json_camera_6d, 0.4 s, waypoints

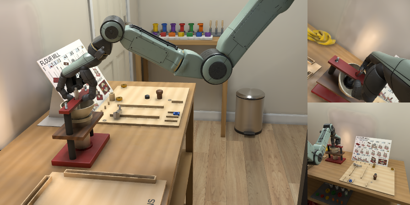R -245 -5 1158, 1 95 33, -98 -5 19, 16, tips 22 32 130, 23 79 131, 8 54 75, -14 52 67. Base. Camera 582, -3 -93 -36
{"arm": {"position": [-0.245, -0.005, 1.158], "rotation": [-0.195, 0.322, -0.927, -0.981, -0.050, 0.189], "gripper": 0.016, "thumb": [0.022, 0.032, 0.130], "index": [0.023, 0.079, 0.131], "middle": [0.008, 0.054, 0.075], "ring": [-0.014, 0.052, 0.067]}, "base": [0.000, 0.000, 0.000]}

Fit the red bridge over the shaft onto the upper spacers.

{"arm": {"position": [-0.245, -0.005, 1.158], "rotation": [-0.195, 0.322, -0.927, -0.981, -0.049, 0.189], "gripper": 0.028, "thumb": [0.022, 0.023, 0.129], "index": [0.022, 0.088, 0.130], "middle": [0.008, 0.053, 0.081], "ring": [-0.014, 0.050, 0.072]}, "base": [0.000, 0.000, 0.000]}
